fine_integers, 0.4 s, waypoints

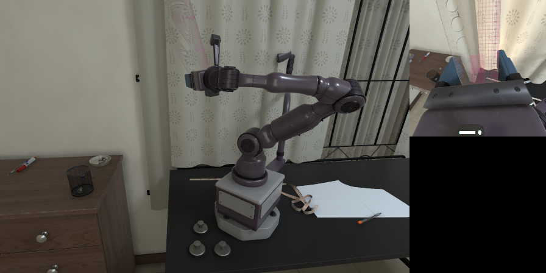R 148 96 519, 87 -47 -10, -47 -88 10, 71. Camera -315 661 607, 58 -73 -36, -78 -62 1
14820,9558,51944,20394,-4120,17931,7124

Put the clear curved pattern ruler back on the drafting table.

7426,2635,53215,17333,-9233,16010,6604
